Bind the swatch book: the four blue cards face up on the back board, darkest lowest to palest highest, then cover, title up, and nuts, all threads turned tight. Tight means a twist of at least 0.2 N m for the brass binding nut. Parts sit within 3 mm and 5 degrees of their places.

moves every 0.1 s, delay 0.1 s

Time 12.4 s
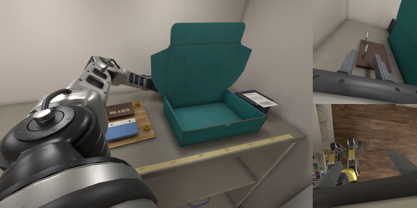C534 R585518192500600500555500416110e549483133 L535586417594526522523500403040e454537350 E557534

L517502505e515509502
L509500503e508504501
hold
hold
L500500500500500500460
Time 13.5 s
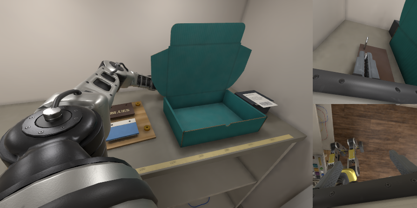C534 R585518192500600500555500416110e549483133 L543587419594526523523500403005e460540350 E557534

L490488497
L481485496
L474487494
L467489492
L463489490
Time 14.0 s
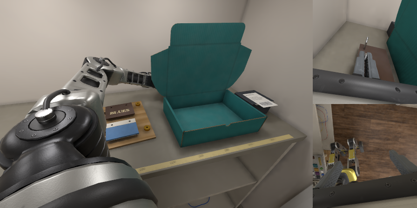C534 R585518192500600500555500416110e549483133 L535582417594526523524500403005e450537349 E557534

L461489490
L461489490
L460491490
L460493489
L459494488
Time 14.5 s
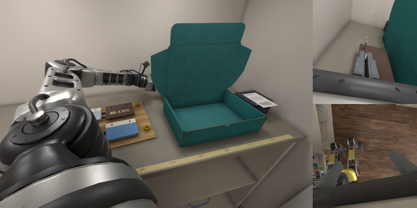C534 R585518192500600500555500416110e549483133 L512576411594526523524500403005e430536340 E557534

L457496487
L456498487
L457499487
L457499486
L458499487
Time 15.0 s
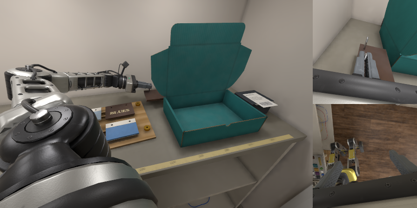C534 R585518192500600500555500416110e549483133 L488575404594526523523500403005e415537328 E557534

L464499489
L473499492
L485500495
hold
hold
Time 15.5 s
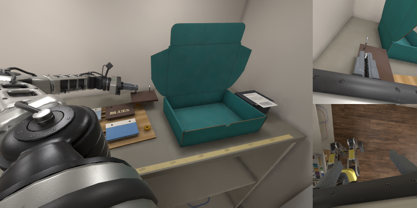C534 R585518192500600500555500416110e549483133 L473575399594526523523500403005e408537320 E557534

hold
hold
L502499500 B500500502
R500500501 L503499501 B500500504
R501500502500499500500 L503500501500501499500 B500500505
R501500503 L504500500 B500500506
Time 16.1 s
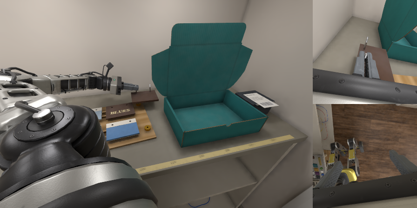C534 R585518192500600500555500416110e549483133 L474575399594526522523500403005e408537320 E557534

R501500502 L506500500500501500500 B500500508
R501500502 L508499500500501500500 B500500510
R501500502500499500500 L509499501500502500500 B500500512
R500500502 L512500501 B500500513
R500500502500499500500 L514500500500502500500 B500500514
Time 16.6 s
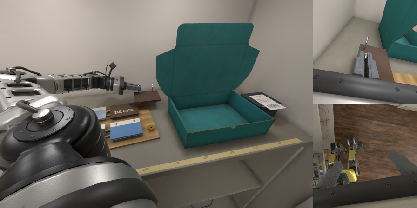C534 R586518194500600500556500417110e550482134 L478575399595526520521500402005e410537322 E557534

R501500502 L516499500500503499500 B500500515
R501500502 L517499501500503499500 B500500517
R501500502500499500500 L518500501500503500500 B500500518
R500500502 L520500500500503500500 B500500519
R501500502 L521499500500503500500 B500500520
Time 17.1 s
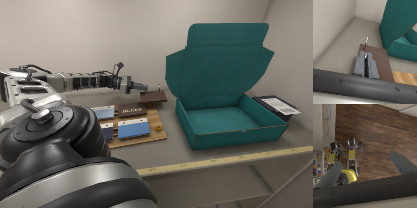C534 R586518195500600500557500418110e551482135 L486575400595526515516500401005e414537326 E557534

L523499499500504500500 B500500521
R501500501 L524500499500504500500 B500500522
R500500501 L525500499500504499500 B500500523
R500500502500499500500 L526499498500504499500 B500500523
L527499497499504500500 B500500523
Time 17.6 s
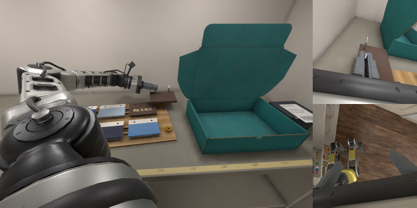C534 R586518196500600500558500418110e551481135 L499575399596525508509500400005e420536332 E557534

L528499497499504500500 B500500524
L528500497500505500500 B500500524
L528500496500505500500 B500500524
L529500495500505500500 B500500524
R500500500 L528499495500505500500 B500500524
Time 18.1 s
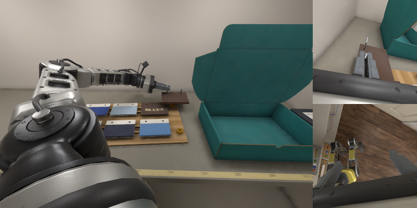C534 R586518196500600500558500419110e551481136 L515575398597526500500500400005e428536339 E557534

L528499494500504500500 B500500523
L528500494500504499500 B500500523
R500500499 L528500493500505499500 B500500523
L527499493500505500500 B500500522
R500500499 L526499493500504500500 B500500521
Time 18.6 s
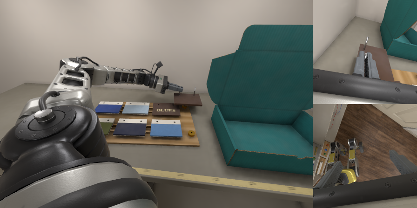C534 R586518196500600500558500419110e551481136 L531575395596525491491500400005e438536345 E557534

L526499493500504500500 B500500520
R499500498500501500500 L525500493500504500500e519498507 B500500519
L523500492500504500500e519497507 B500500518
R500500498 L522499492500504499500 B500500517
R500500498 L521499493500503499500 B500500516
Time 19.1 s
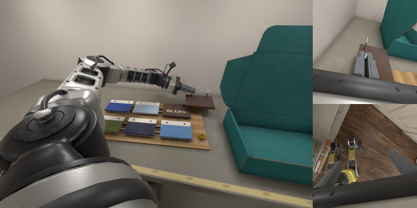C534 R586518195500600500558500418110e551481135 L545575391595526483482500402005e449535348 E557534

L519500493499503500500 B500500515
R499500498500501500500 L517499493499503500500 B500500513
R499500498 L517499493500503500500 B500500511
R499500497 L515500493500503500500 B500500510
R499500497 L513500494500502500500 B500500509
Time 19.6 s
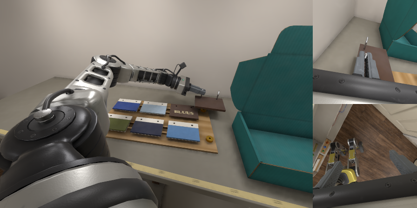C534 R586518194500600500557500418110e551482134 L555575387594526477476500403005e457536350 E557534

R499500498500501500500 L511499495500502500500 B500500507
R499500498 L510499496500502500500 B500500505
R499500497500501500500 L508500496 B500500503
R499500497 L506500497500501499500 B500500502
R499500498 L504499498
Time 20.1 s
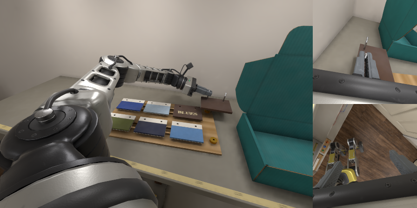C534 R585518193500600500556500417110e550483133 L561575384593526474473500404005e462536351 E557534

R499500498500501500500 L503499498
L503499498499501500500
R500500499
L501500500500500500500
hold
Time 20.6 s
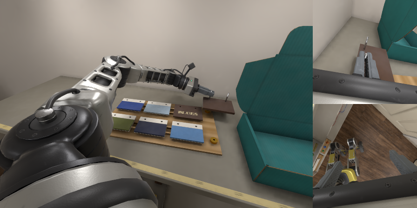C534 R585518192500600500555500416110e550483133 L563575383593525472471500404005e464536351 E557534

hold
L489500491
L477500482
L468499474
L466499467
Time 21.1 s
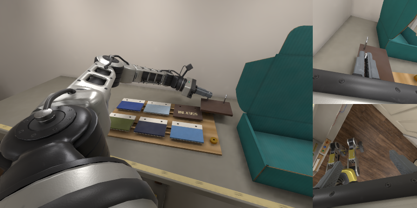C534 R585518192500600500555500416110e550483133 L560575381593526473472500404005e456536350 E557534

L468499462
L472499458
L478500455
L482500453
L485500452499500500500
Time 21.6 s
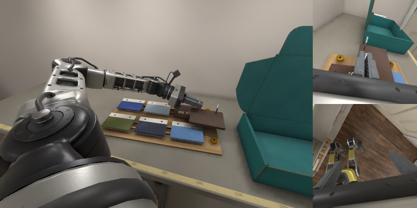C534 R585518192500600500555500416110e550483133 L543575358593526473472500404005e432536341 E557534

L485499451e473503479
L485499451e475505479
L485499452e477501480
L486500453500500500500e480498481
L487501456
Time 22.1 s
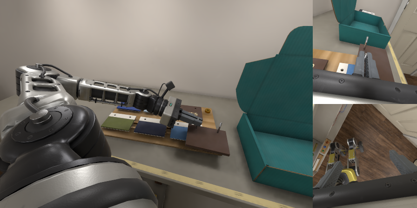C534 R585518192500600500555500416110e550483133 L534575332593526474473500404005e417537330 E557534

L489504464
L492509474
L496515486
L498518495
L499512498
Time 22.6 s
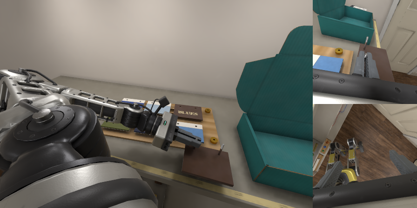C534 R585518192500600500555500416110e550483133 L529578315593526474473500404005e411538324 E557534

hold
hold
hold
L500505501
L500511501
